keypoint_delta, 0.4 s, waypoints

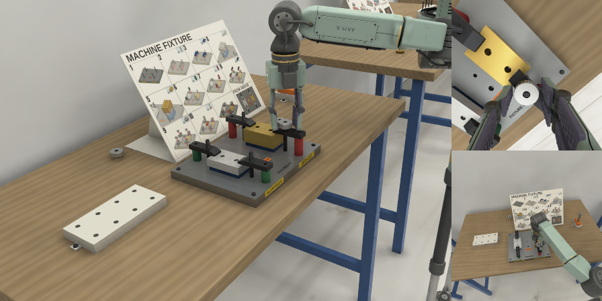R 117 477 1077, 0 100 0, 99 0 12, 42. Base. Camera 581, -3 45 89, 100 6 0

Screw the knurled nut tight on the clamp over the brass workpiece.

R500499500531500454469500547 B500500500
